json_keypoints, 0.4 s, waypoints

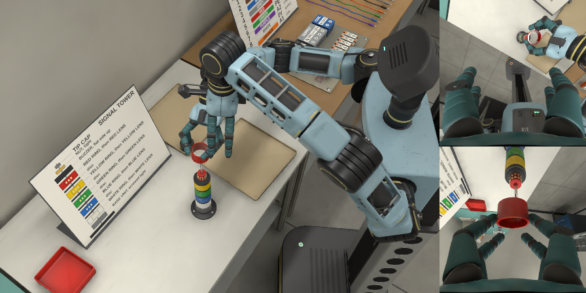R 539 29 314, 18 61 -77, -96 28 0, 44, tips 19 -30 131, 19 31 131, -19 23 130, -19 -22 130. L 469 100 516, 0 0 -100, 0 -100 0, 112, tips 19 66 131, 19 -66 131, -19 -66 131, -19 66 131. Base. Camera 421 740 1331, 5 -58 -81, -100 -9 0
{"right": {"points": [516.9, -44.8, 405.6, 569.5, 19.9, 313.5, 507.7, 38.1, 313.5], "thumb": [18.9, -30.0, 130.9], "index": [18.6, 30.7, 131.3], "middle": [-18.6, 22.5, 130.0], "ring": [-18.6, -22.5, 130.1]}, "left": {"points": [468.9, 100.4, 635.5, 468.7, 34.5, 515.5, 468.7, 166.2, 515.5], "thumb": [18.6, 66.1, 131.0], "index": [18.6, -66.1, 131.0], "middle": [-18.6, -66.1, 131.0], "ring": [-18.6, 66.1, 131.0]}, "base": [0.0, 0.0, 0.000]}

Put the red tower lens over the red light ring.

{"right": {"points": [513.6, -32.6, 403.3, 559.3, 34.6, 311.6, 511.7, 48.6, 311.6], "thumb": [18.9, -24.6, 130.0], "index": [18.6, 22.8, 130.3], "middle": [-18.6, 23.1, 130.2], "ring": [-18.6, -23.1, 130.0]}, "left": {"points": [468.7, 99.1, 635.6, 468.6, 33.2, 515.6, 468.6, 164.9, 515.5]}, "base": [0.0, 0.2, 0.001]}
